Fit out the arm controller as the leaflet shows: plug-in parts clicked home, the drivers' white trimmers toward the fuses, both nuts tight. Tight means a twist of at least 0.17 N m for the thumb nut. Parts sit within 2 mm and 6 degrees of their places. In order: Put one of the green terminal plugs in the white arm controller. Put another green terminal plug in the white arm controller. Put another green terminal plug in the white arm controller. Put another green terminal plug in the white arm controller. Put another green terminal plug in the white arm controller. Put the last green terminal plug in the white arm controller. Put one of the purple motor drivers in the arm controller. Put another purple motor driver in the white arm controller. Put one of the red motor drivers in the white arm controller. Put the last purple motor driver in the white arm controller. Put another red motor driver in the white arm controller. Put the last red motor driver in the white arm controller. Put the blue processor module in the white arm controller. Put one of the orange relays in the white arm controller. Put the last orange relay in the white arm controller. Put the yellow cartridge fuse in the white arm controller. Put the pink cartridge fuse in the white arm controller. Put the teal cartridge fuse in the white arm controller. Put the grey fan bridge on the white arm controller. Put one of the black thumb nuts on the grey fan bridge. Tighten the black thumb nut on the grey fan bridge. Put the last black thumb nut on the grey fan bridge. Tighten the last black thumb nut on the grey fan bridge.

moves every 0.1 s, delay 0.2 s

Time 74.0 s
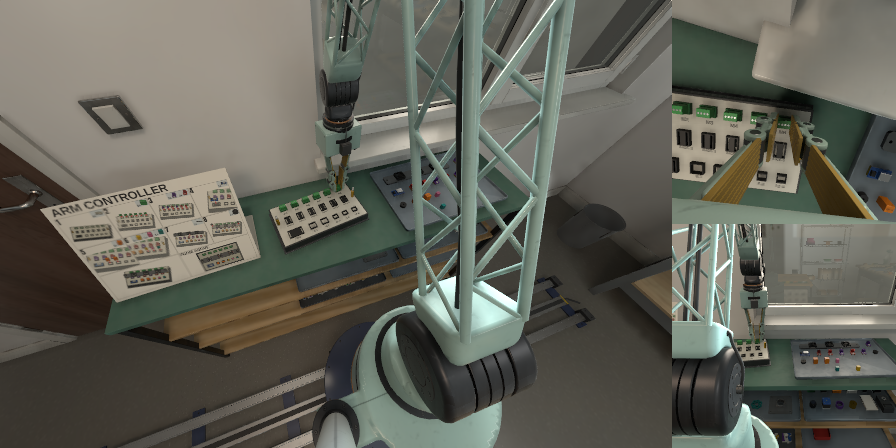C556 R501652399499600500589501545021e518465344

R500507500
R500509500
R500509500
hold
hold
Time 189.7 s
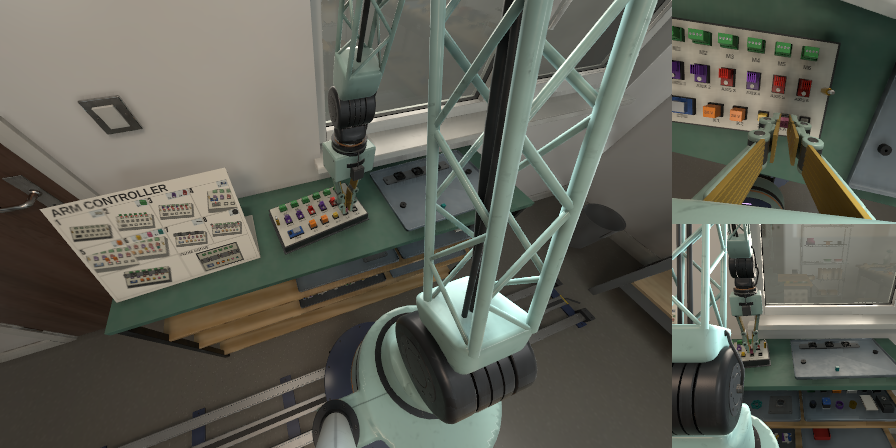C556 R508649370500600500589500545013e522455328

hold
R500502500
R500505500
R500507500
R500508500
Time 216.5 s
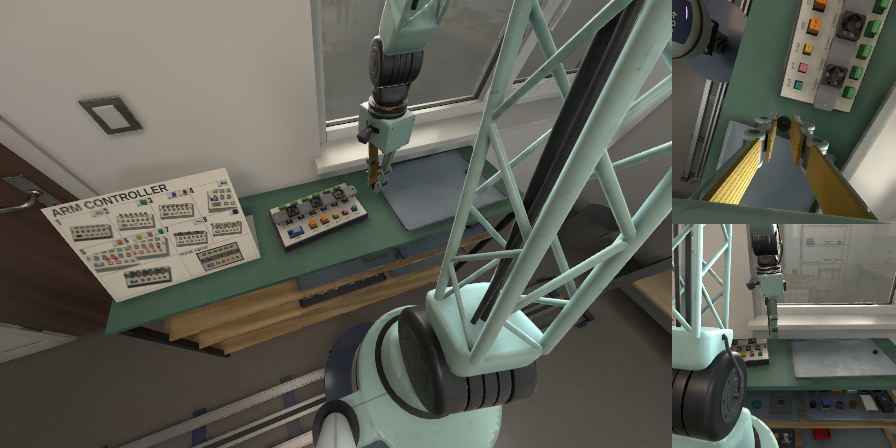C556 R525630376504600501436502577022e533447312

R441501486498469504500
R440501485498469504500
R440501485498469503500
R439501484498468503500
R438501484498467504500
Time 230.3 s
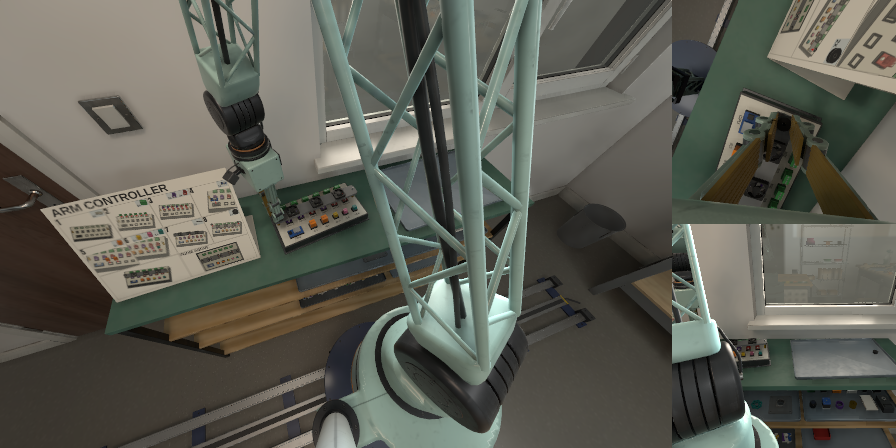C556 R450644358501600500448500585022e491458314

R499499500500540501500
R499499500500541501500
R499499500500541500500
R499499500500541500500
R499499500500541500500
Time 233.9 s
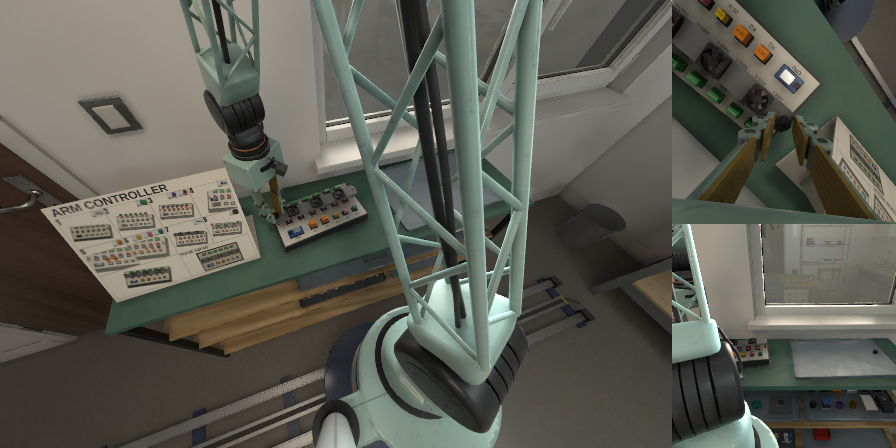C556 R450644358500600500453500412031e491457314

R500501500500460501500
R500500500500460500500
R500500500500461500500
R500500500500461500500
R500500500500461500500
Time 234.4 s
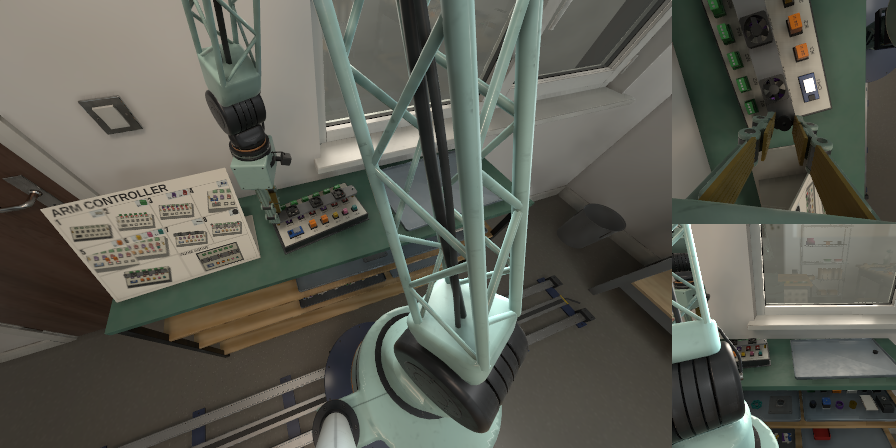C556 R449644358500600500520500402031e491457314

R500500500500461500500
R500500500500461500500
R500500500500461500500
R500500500500461500500
R500500500500460500500
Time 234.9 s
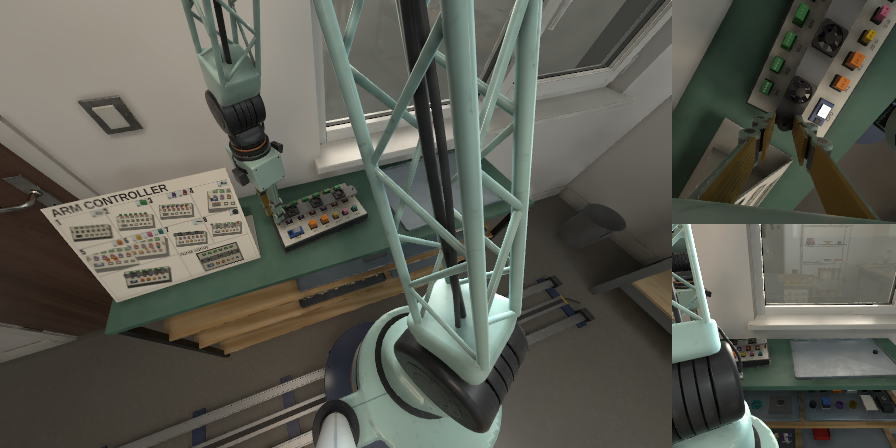C556 R449644358500600500582500443031e491458314

R500500500500460500500
R500500500500460500500
R500500500500459500500
R500500500500459500500
R500500500500460500500
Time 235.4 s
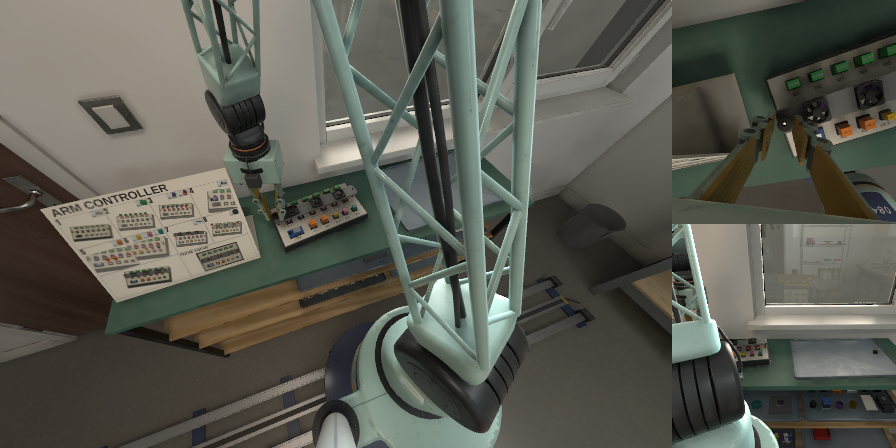C556 R449644358500600500599500516031e491458314

R500500500500460500500
R500500500500459500500
R500500500500459500500
R500500500500460500500
R500500500500460500500
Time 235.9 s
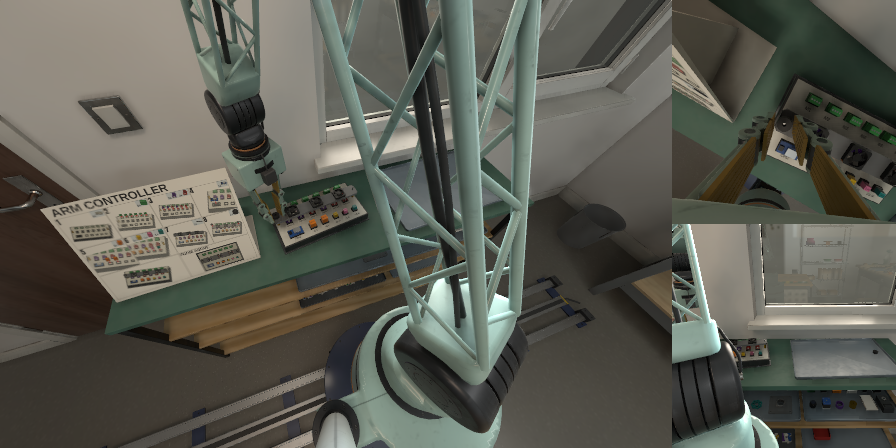C556 R450644358500600500558500581031e491458314

R500500500500460500500
R500500500500460500500
R500500500500460500500
R500500500500460500500
R500500500500461500500
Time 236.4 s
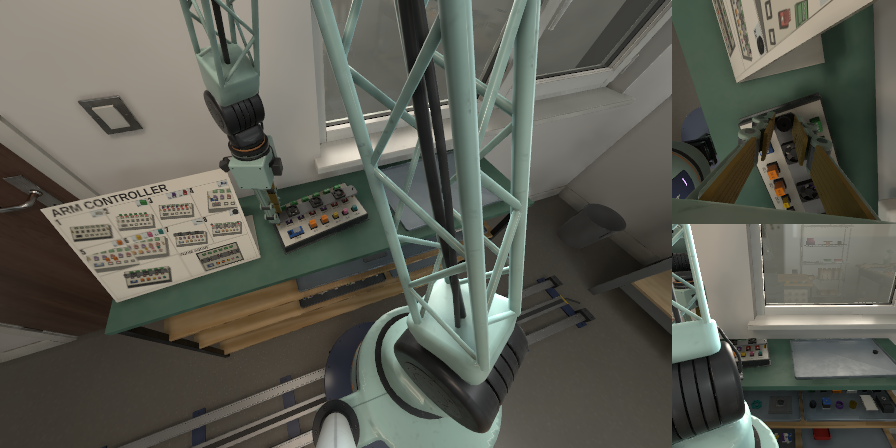C556 R450644358500600500485500599031e490458314

R500500500500461501500
R500500500500461501500
R500500500500461500500
R500500500500461500500
R500500500500461500500
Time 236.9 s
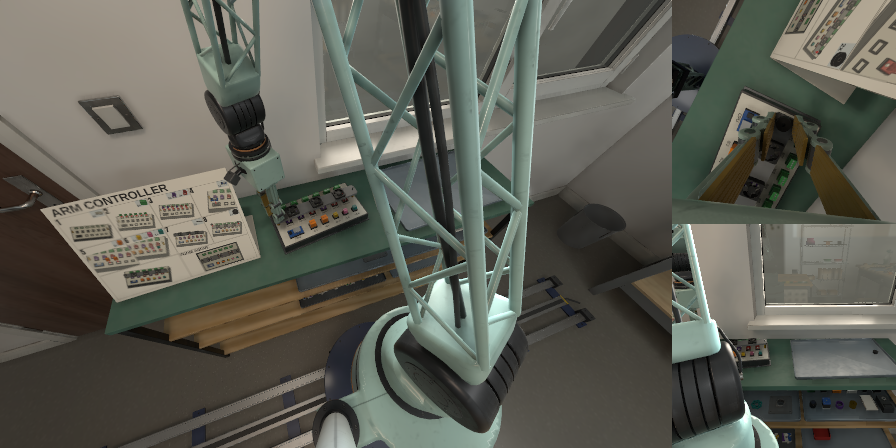C556 R449644358500600500421500561031e491458314

R500500500500461500500
R500500500500461500500
R500500500500462500482
R500500500500472500500
R500500500500488500500
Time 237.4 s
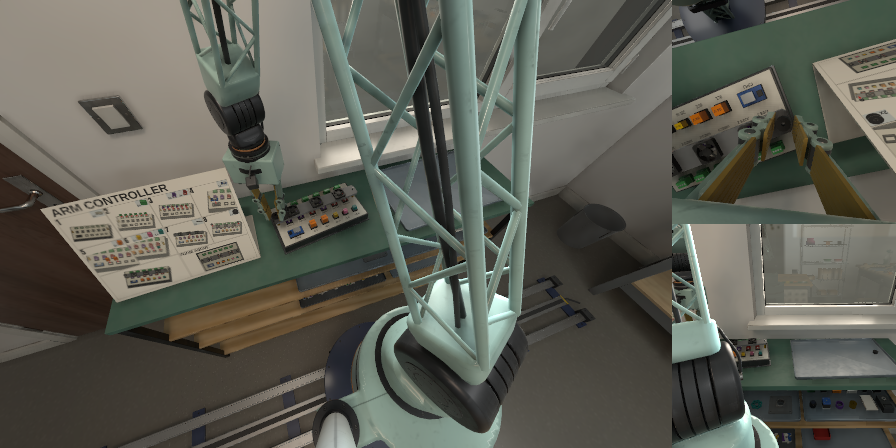C556 R450644358500600500401500490031e491458314

hold
hold
hold
R499500500500517500500
R499500500500533500500
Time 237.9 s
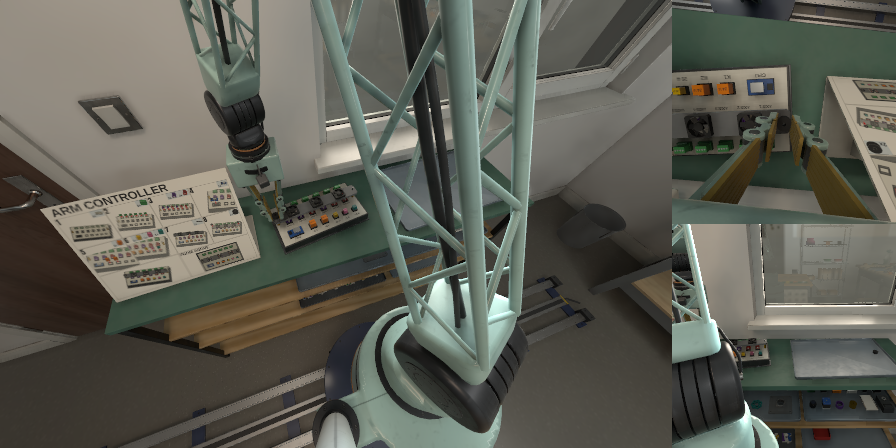C556 R450644358500600500404500472022e491458314

R499500500500539500500
R499500500501540500500
R499500500501540500500
R499500500500540500500
R499500500500540501500
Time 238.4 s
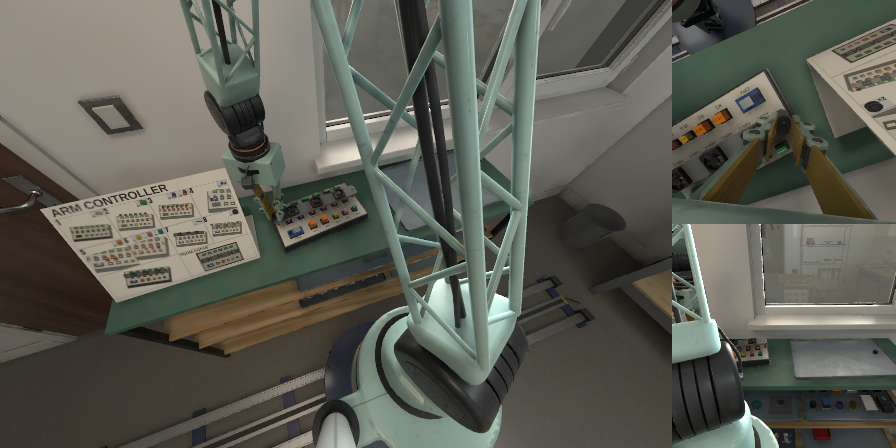C556 R450644358500600500406500533022e490458314

R499500500500540501500
R499500500500540501500
R499500500500540501500
R499500500500540501500
R499499500500540500500
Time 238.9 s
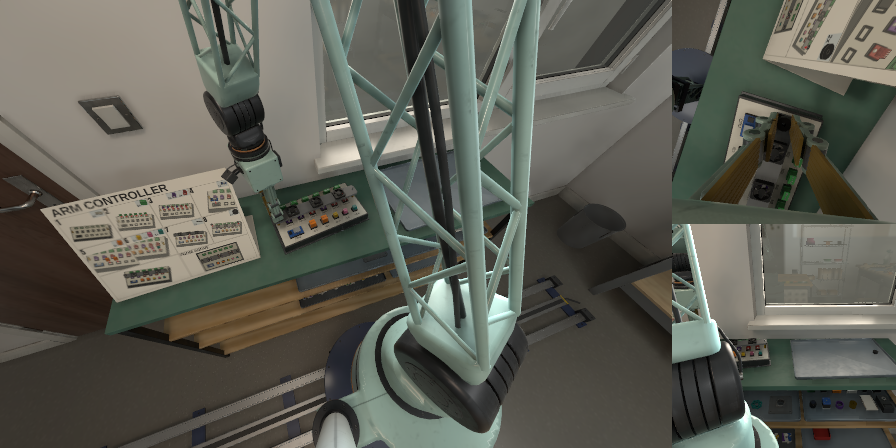C556 R450644358501600500454500589022e490458314

R499499500500540500500
R499499500500541500500
R499499500500541501500
R499499500500541501500
R499499500500542500500
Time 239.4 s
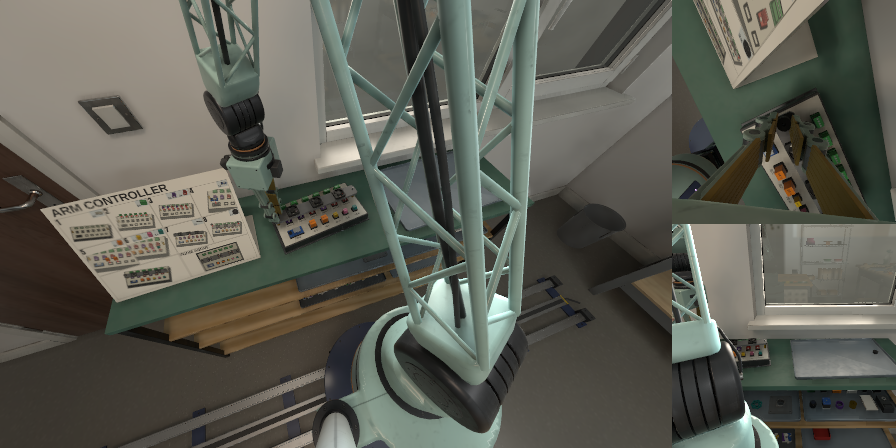C556 R450644358501600500529500596022e490458314

R499499500500541500500
R499499500500541500500
R499499500500542500500
R499499500500542500500
R499499500501541500500
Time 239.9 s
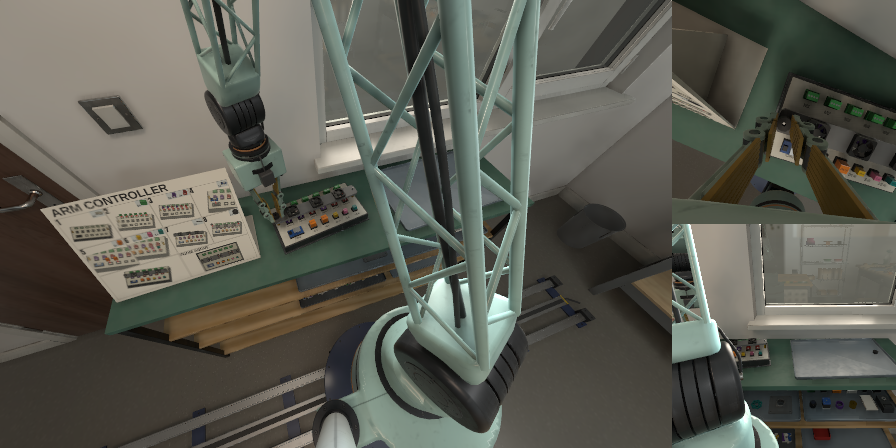C556 R450644358500600499588500548022e491458315

R499499500501541500500
R499499500500541500500
R499499500499540501500
R499499500500540500500
R499499500500540500500
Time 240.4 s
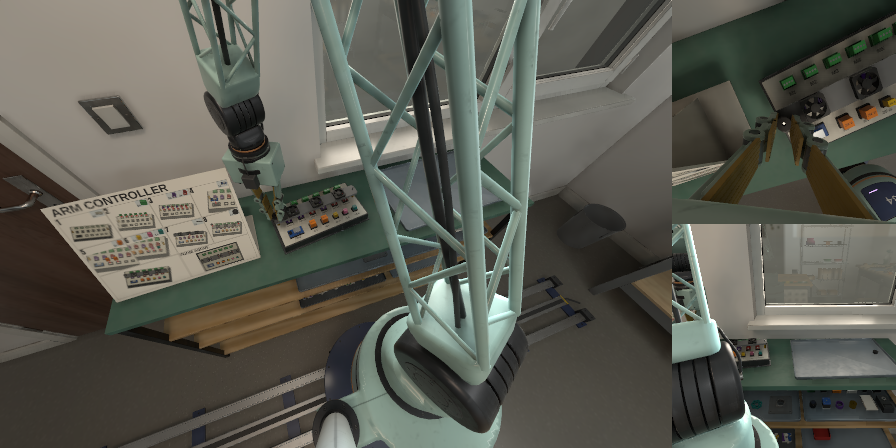C556 R450644358500600500596500472022e491458314

R499499500500540501500
R499499500500540501500
R499499500500539500500
R499499500500539500500
R499499500500540500500
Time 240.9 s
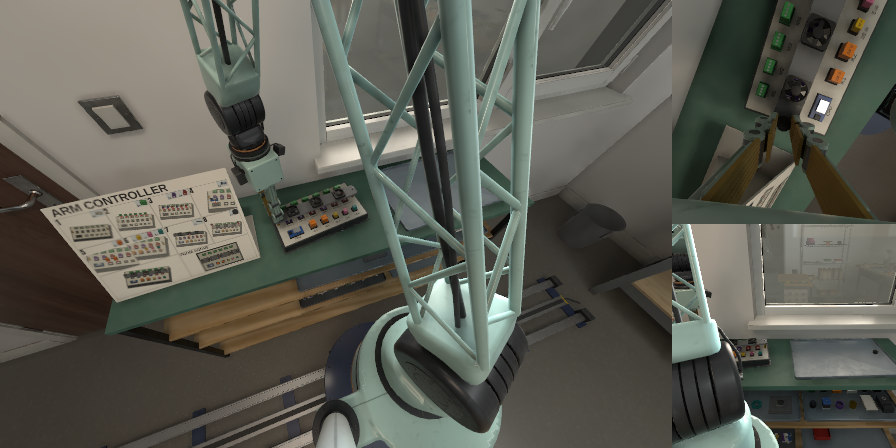C556 R450644358500600500551500414022e490458315

R499499500500540500500
R499499500500539500500
R499499500500539500500
R499499500500537500500
R499499500501523500500
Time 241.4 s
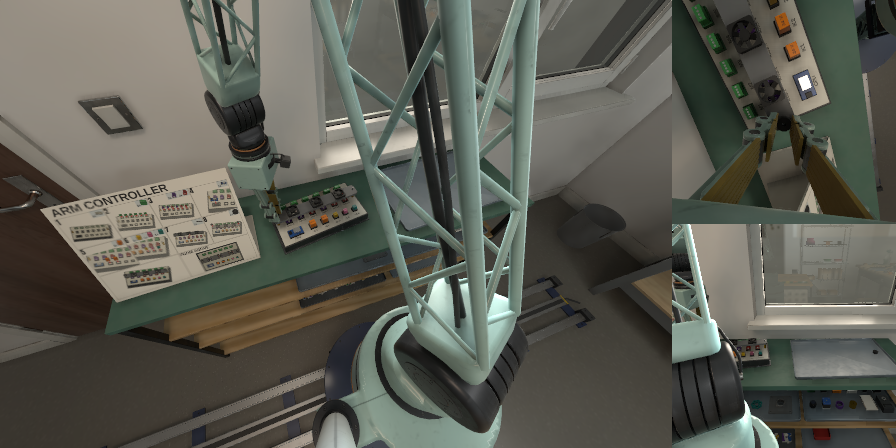C556 R450644358500600500478500402022e490458315

R499499500501508500500
hold
hold
R500500500500500500500
hold
